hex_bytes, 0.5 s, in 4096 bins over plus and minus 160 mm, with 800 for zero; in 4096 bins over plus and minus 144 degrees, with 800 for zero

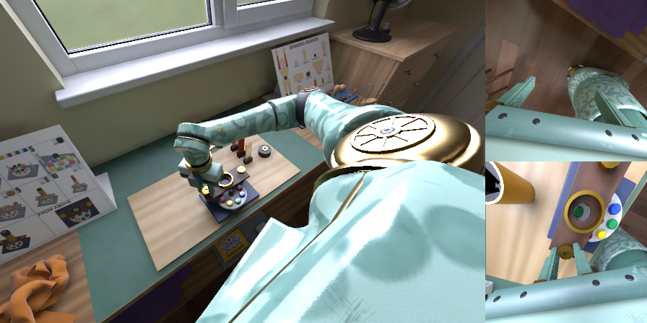R -113 510 320, 0 100 0, 95 0 -31, 27. L -308 655 -215, 0 100 0, 61 0 79, 110. Base. Head -52 49. Camera 1328, 0 76 65, 100 0 0

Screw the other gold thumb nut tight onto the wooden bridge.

7FE801804803802948DC9800800800800800800000800800800800800
